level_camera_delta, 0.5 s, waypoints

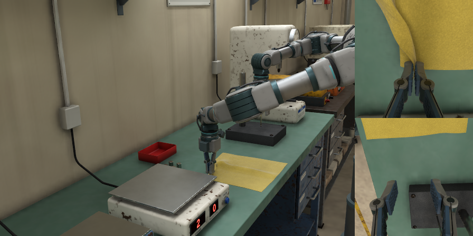R 345 422 1554, 0 100 0, -84 0 54, 50. L 103 587 1326, 0 100 1, 79 0 -61, 2. Base. Camera 622, -1 27 96, 100 4 0

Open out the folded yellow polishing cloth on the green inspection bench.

R500500500 L470487515500494500498
